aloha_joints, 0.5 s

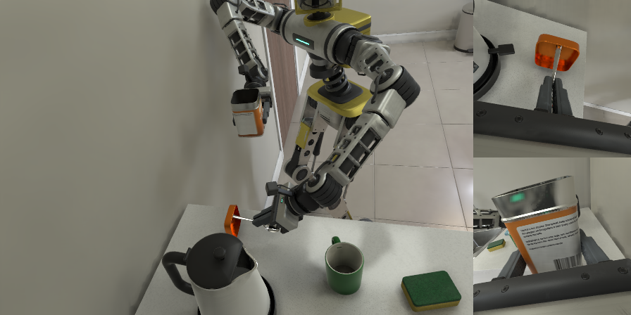R joints 126 -8 -128 103 -8 -46 -32, 463 214 218, 61 79 -9, 79 -61 0, 73. L joints -67 121 34 61 0 46 -88, 590 423 76, 59 -53 -60, -66 -75 1, 4. Torso joints 416. Camera 785 940 768, -25 -72 -65, -86 48 -19
[-1.165, 2.112, 0.597, 1.073, -0.001, 0.800, -1.532, 0.04, 2.200, -0.132, -2.229, 1.799, -0.138, -0.809, -0.557, 0.67, 0.416]

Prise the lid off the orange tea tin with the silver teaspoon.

[-1.131, 2.279, 0.419, 1.019, 0.006, 0.801, -1.429, 0.00, 2.203, -0.131, -2.227, 1.800, -0.136, -0.808, -0.557, 0.57, 0.415]
